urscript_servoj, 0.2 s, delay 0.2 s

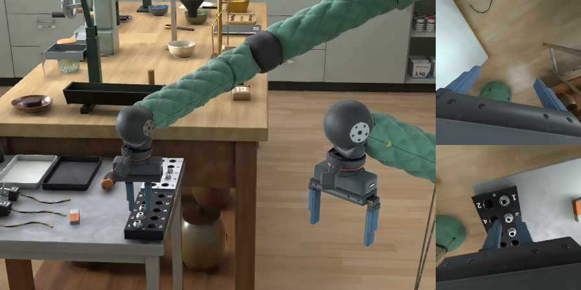R joints 56 40 -54 55 62 -85 -32, 949 -529 59, 0 0 -100, 64 -77 0, 29. L joints 44 -2 -26 77 18 -116 29, 887 -11 175, 0 0 -100, 0 -100 0, 110. Torso joints 798. Camera 1829 564 797, -67 -63 -39, -69 73 -1
servoj([0.9721, 0.6912, -0.9383, 0.9608, 1.0737, -1.4759, -0.5505]) # right
rq_move(188) # right
servoj([0.7596, -0.0337, -0.4548, 1.3462, 0.3162, -2.0314, 0.5090]) # left
rq_move(0) # left
set_torso([0.798])

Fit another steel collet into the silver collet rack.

servoj([0.9694, 0.6941, -0.9374, 0.9661, 1.0742, -1.4760, -0.5482]) # right
